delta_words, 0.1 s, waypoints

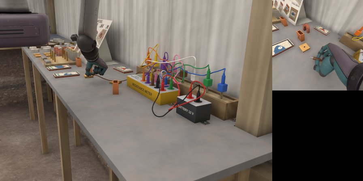R -206 323 1212, -33 90 26, 62 0 79, 0, tips 18 35 106, 20 56 107, 7 44 63, -10 41 56, -22 41 51. Base. Camera 352, 0 31 95, 100 -1 0

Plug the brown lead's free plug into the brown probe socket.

R right 14 up 36 near 6 tipnear 4 ccw 5 tipright 6 close 1t501509495i501491495m500500500r499502500l500501500 B500500500
